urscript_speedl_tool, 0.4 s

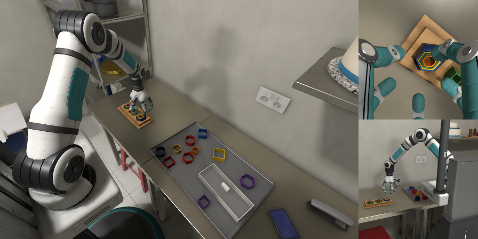R -207 683 796, 0 100 0, -44 0 90, 64, tips 0 -40 147, 38 -13 146, 23 32 146, -23 33 146, -38 -12 147. Base. Camera 1595, 2 69 72, 100 -3 0

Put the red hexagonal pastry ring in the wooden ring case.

speedl(in_tool([-0.039, -0.107, -0.024, 0.01, -0.01, 0.70]), a=5)
rq_move(152)
set_thumb([0.000, 0.000, 0.000])
set_index([0.000, 0.000, 0.000])
set_middle([0.000, 0.000, 0.000])
set_ring([0.000, 0.000, 0.000])
set_little([0.000, 0.000, 0.000])
set_base([0.000, 0.000, 0.000])
